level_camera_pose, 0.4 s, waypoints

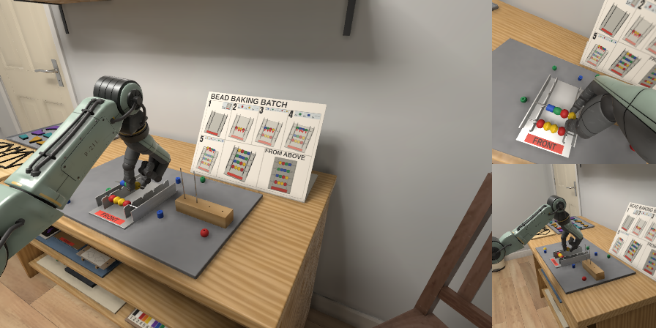R -287 356 588, -37 92 -15, 51 34 79, 4, tips 20 40 148, 21 74 150, 9 54 76, -13 52 68. Base. Camera 1208, 0 45 89, 100 -1 0
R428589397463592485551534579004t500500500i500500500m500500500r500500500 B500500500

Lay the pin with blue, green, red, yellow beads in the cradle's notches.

R427591399464592484552534579000t501509498i501490497
